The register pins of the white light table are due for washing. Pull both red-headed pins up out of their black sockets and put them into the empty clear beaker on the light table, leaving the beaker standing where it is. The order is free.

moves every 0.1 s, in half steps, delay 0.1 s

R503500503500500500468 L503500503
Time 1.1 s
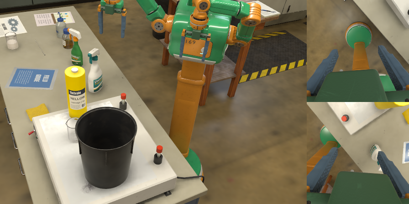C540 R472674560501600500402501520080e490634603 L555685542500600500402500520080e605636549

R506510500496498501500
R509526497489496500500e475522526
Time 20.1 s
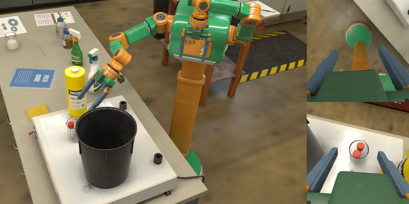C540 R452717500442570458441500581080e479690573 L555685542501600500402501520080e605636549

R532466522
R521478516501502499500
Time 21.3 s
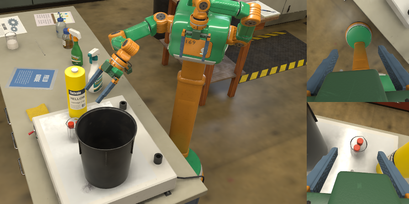C540 R458710504443571459442500581080e478688573 L555685542501600500402501520080e605636549

done
